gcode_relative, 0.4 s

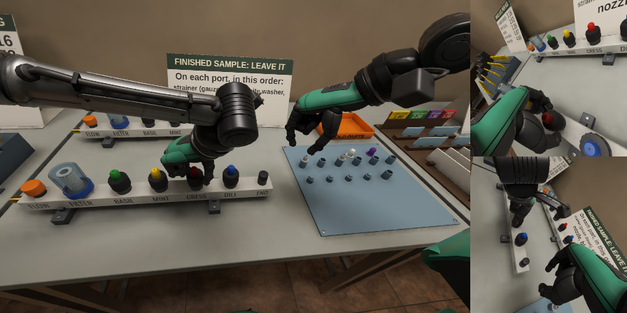R 370 -260 175, 0 0 -100, 82 57 0, 13, tips 15 27 124, 15 66 125, 6 44 74, -10 40 66, -22 39 60. L 426 -44 89, 0 -1 -100, -74 -67 1, 45, tips 15 -17 124, 23 -77 125, 5 -76 125, -10 -42 59, -22 -41 53. Base. Head -19 36. Camera 150 -29 407, 67 -26 -69, -32 -95 5

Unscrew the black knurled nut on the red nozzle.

T1 G91 G1 X0.0 Y0.0 Z0.0 A0.0 B0.0 C0.0 S12.6
T2 G91 G1 X-1.2 Y-0.5 Z-0.2 A-0.5 B-0.2 C-44.6 S44.3
T2 M100 (thumb) 0.2 -1.3 0.0
T2 M100 (index) -0.1 0.9 0.0
T2 M100 (middle) 0.0 0.9 0.0
T2 M100 (ring) 0.1 0.6 5.0
T2 M100 (little) 0.0 0.4 3.7
